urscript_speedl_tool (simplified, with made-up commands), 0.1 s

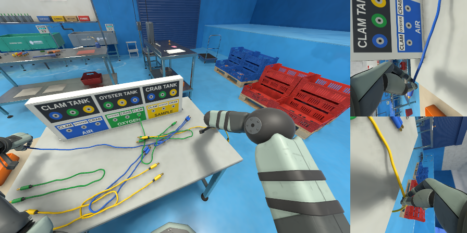R 267 534 496, 50 87 0, 5 -3 100, 0, tips 12 35 106, 14 45 106, 6 38 53, -8 36 47. L -676 457 304, -54 83 12, -14 5 -99, 0, tips 13 -32 105, 13 -47 106, 6 -38 53, -9 -35 47. Base. Head 7 41. Camera 1369, 0 66 75, 100 0 0

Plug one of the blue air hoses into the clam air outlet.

right: speedl(in_tool([-0.148, 0.013, 0.046, -0.07, -0.02, -0.12]), a=5)
right: rq_move(255)
right: set_thumb([0.000, 0.000, 0.000])
right: set_index([0.000, 0.000, 0.000])
right: set_middle([0.000, 0.000, 0.000])
right: set_ring([0.000, 0.000, 0.000])
left: speedl(in_tool([0.000, 0.000, 0.000, 0.00, 0.00, 0.00]), a=5)
left: rq_move(255)
left: set_thumb([0.000, 0.000, 0.000])
left: set_index([0.000, 0.000, 0.000])
left: set_middle([0.000, 0.000, 0.000])
left: set_ring([0.000, 0.000, 0.000])
set_base([0.000, 0.000, 0.00])
set_head([0.00, 0.00])
